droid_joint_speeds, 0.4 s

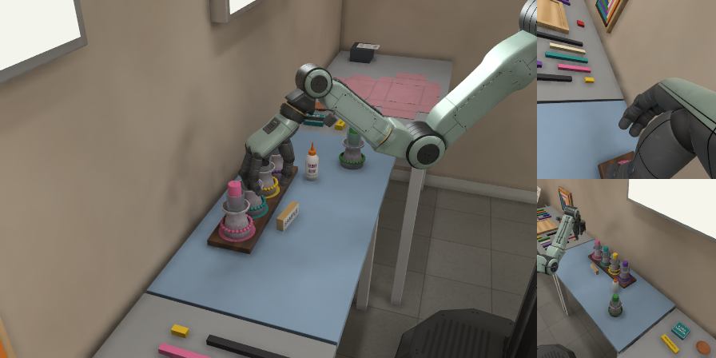R joints -34 37 93 11 -94 -12, 602 426 1055, -1 1 -100, 62 78 0, 51, tips 19 21 149, 30 91 150, 8 91 150, -13 49 79. Torso joints 681. Base. Camera 151 1353 1699, 38 -77 -52, -90 -44 -1

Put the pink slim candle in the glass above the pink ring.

done
